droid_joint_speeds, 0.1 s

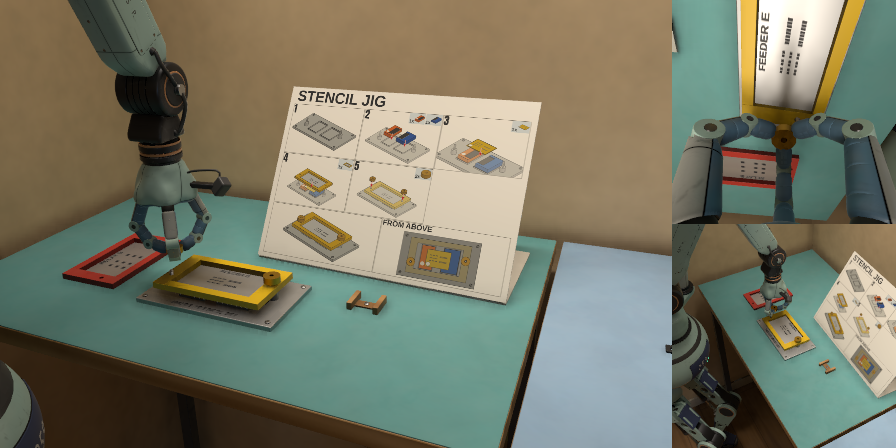R joints -39 15 130 -11 28 -156, 265 229 58, 0 1 -100, -92 -40 -1, 20, tips 0 -18 132, 16 9 132, -16 9 131. Torso joints 269. Base. Camera 187 -675 457, 33 87 -38, 93 -36 -2

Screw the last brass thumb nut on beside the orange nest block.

[0.09, -0.01, 0.23, -0.04, -0.29, -0.51, 0.97, 0.000, 0.000, 0.000, 0.000, 0.000, 0.000, 0.000, 0.000, 0.000, 0.000, 0.000, 0.000, 0.00]
